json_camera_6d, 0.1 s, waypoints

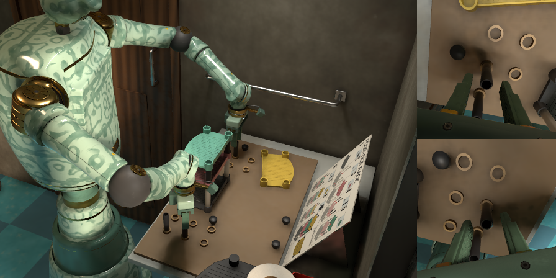R -72 244 1404, -1 81 58, 13 58 -81, 40. L 105 5 1741, 0 81 59, -38 54 -75, 40. Base. Camera 1114, 2 -81 -59
{"right": {"position": [-0.072, 0.244, 1.404], "rotation": [0.991, -0.065, 0.114, 0.131, 0.578, -0.805], "gripper": 0.040}, "left": {"position": [0.105, 0.005, 1.741], "rotation": [0.924, 0.226, -0.308, -0.383, 0.541, -0.749], "gripper": 0.040}, "base": [0.000, 0.000, 0.000]}

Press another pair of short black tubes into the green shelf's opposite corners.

{"right": {"position": [-0.073, 0.257, 1.413], "rotation": [0.990, -0.073, 0.121, 0.141, 0.576, -0.805], "gripper": 0.040}, "left": {"position": [0.105, 0.017, 1.750], "rotation": [0.927, 0.223, -0.302, -0.376, 0.542, -0.752], "gripper": 0.039}, "base": [0.000, 0.000, 0.000]}
